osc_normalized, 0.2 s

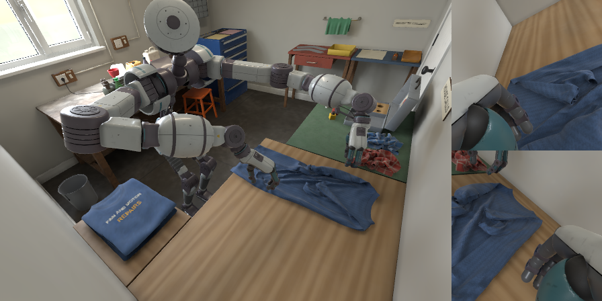R 736 -193 130, 0 0 -100, 97 26 0, 46, tips 21 24 153, 30 91 154, 6 91 154. L 988 160 107, -1 -1 -100, -39 92 0, 40, tips 21 -28 153, 30 -88 154, 6 -88 155. Base. Camera 1018 -730 797, -51 59 -63, 80 60 -8

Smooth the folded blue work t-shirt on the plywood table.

[0.000, 0.000, 0.000, 0.000, 0.000, 0.000, 0.22, 0.000, 0.000, 0.000, 0.000, 0.000, 0.000, 0.000, 0.000, 0.000, 0.053, 0.033, -0.006, 0.002, 0.001, 0.039, 0.32, 0.000, 0.000, 0.000, 0.000, 0.000, 0.000, 0.000, 0.000, 0.000, 0.000, 0.000, 0.000]
